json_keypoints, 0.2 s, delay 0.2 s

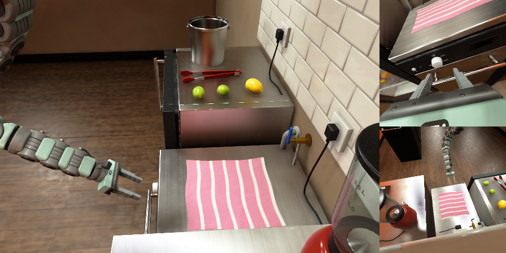R 350 -165 666, 75 -6 -66, -19 -97 -12, 62. Base. Camera 388 -908 1517, 17 77 -61, 97 -22 -1
{"arm": {"points": [259.8, -157.1, 745.5, 357.5, -124.6, 671.4, 341.8, -204.7, 661.2]}, "base": [0.0, 0.0, 0.000]}

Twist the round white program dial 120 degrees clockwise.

{"arm": {"points": [259.7, -157.2, 730.8, 357.5, -124.6, 656.8, 341.8, -204.7, 646.6]}}
